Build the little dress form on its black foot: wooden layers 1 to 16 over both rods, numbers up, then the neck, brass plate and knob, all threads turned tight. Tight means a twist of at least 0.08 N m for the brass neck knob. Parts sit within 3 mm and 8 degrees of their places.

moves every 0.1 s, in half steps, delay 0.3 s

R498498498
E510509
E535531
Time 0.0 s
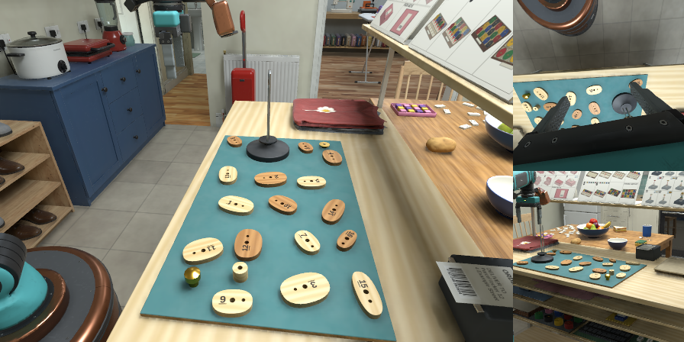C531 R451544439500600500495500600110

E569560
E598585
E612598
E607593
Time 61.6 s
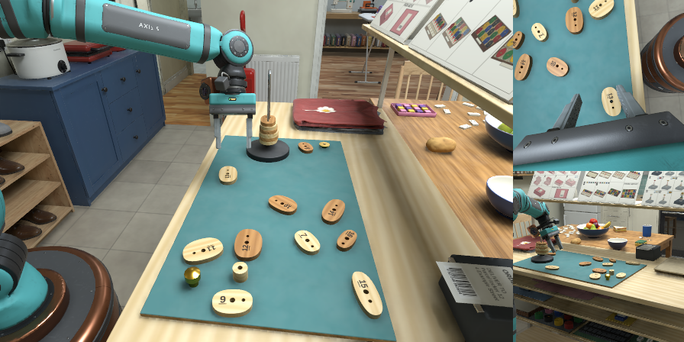C531 R485586417495591458401500512057

R523512419500576500500
R529510422498576500500
R532508426496576503500
R535508429496578506500
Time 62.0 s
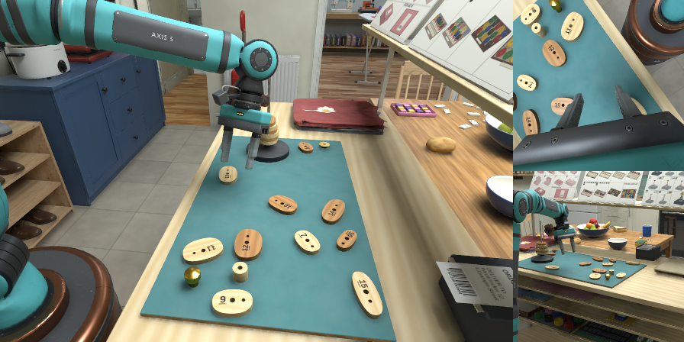C531 R489590399475592471424500565057

R537510432496578509500
R540508435495576511500
R541506442497576514500
R542506446498574516500
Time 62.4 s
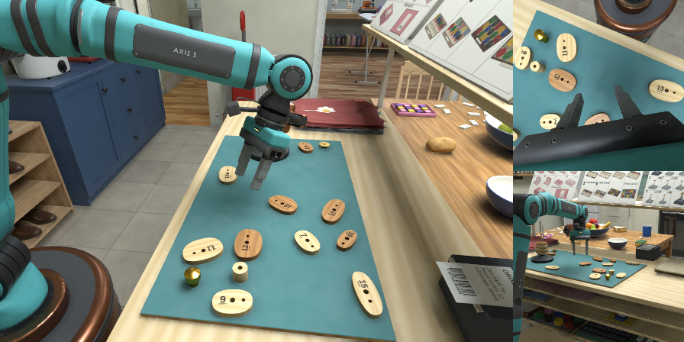C531 R496592386459590486467499594057

R544508451499574518500
R545506457502574518500
R544506463504576517500
R543506468506576517500
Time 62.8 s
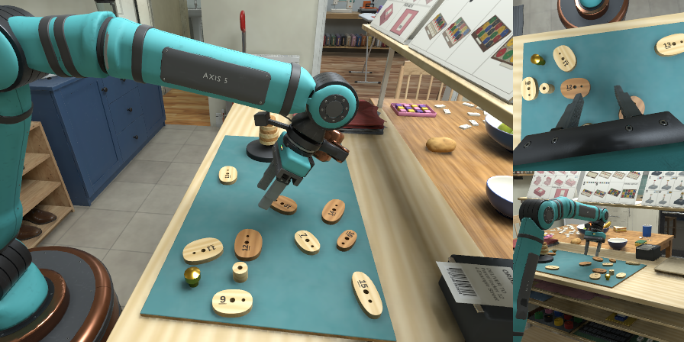C531 R504593377449586506510499599057

R545506470509576516500
R548506473511574514500
R550510473510574511500
R550512476510570506500
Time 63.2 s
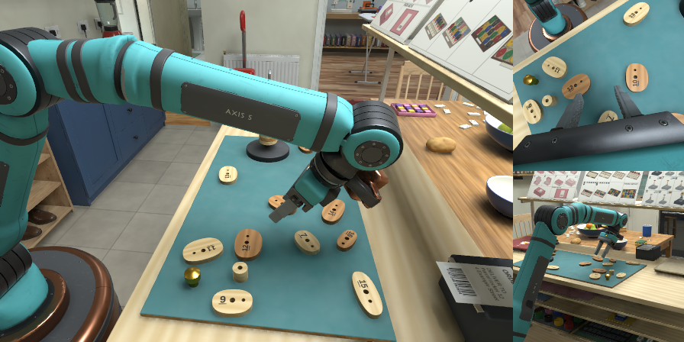C531 R513595370450579535557500582057

R542516480507554503500
R530518485504536502500
R516512493500520500500
R504504498
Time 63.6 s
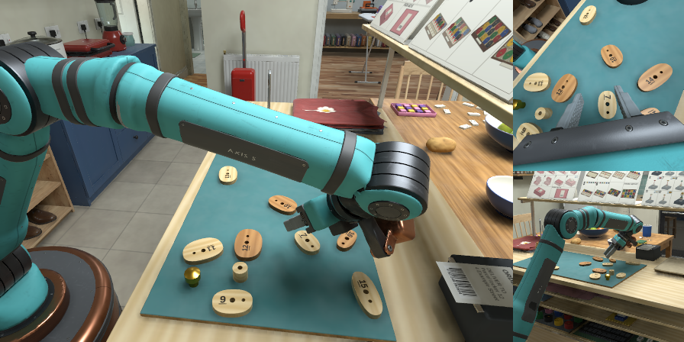C531 R522597365467573559587500549057

hold
hold
hold
hold
